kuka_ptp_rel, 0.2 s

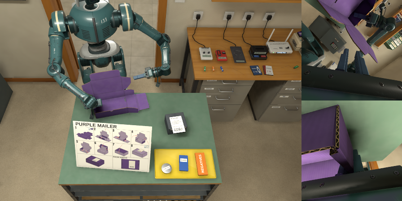R joints 68 13 -83 53 93 -103 41, 459 -96 910, -53 2 -85, -1 -100 -2, 9. L joints 14 51 -17 96 129 -80 41, 393 200 1036, -8 -97 -23, 54 -23 81, 18. Torso joints 487. Base. Camera 1459 14 2269, -57 16 -81, 24 97 2

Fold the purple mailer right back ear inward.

R: GRIP(4.6)
L: PTP_REL {A1 -1.56, A2 -0.10, A3 2.13, A4 1.99, A5 -3.78, A6 0.42, A7 -10.18}
L: GRIP(15.6)
